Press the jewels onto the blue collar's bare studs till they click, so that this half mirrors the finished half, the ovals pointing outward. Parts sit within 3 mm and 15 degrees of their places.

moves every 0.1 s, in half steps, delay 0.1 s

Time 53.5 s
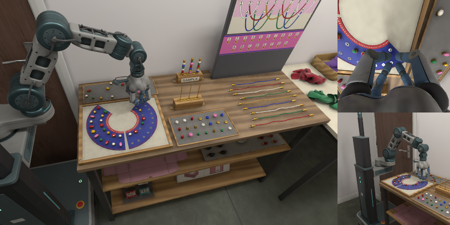C547 R475677436500600500538500593021t500480657i520500657m500520657r481500657e415582409

R477500591500480500500i501500500
R478504588500482500500
R480510587500482500500
R480514578500480500500
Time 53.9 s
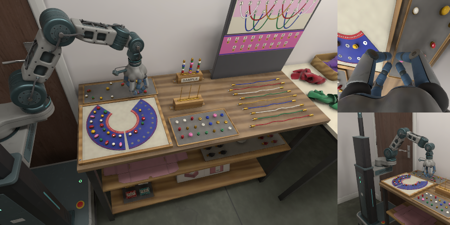C547 R470678455500600500524500597022t500479658i521500657m500520657r479500658e414584420

R485518565502480499500
R489520547502480499500
R492520530500482500500
R496512515500488500500
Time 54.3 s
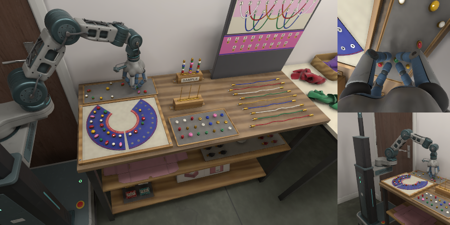C547 R467682468500600500510500600022t500479658i521500657m500520657r479500658e414588428

R498504505
hold
hold
R509508505502502499500
R516518510
